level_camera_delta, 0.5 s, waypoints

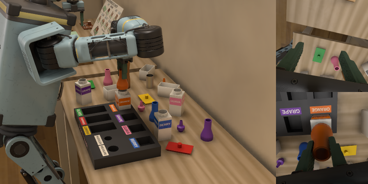R -71 629 1494, 0 100 1, -48 -1 88, 28. L -347 537 1981, 0 100 0, 95 0 32, 71. Base. Camera 829, 0 43 90, 100 1 0

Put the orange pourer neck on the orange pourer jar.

R500512500500500500496 L500500500 B500500500
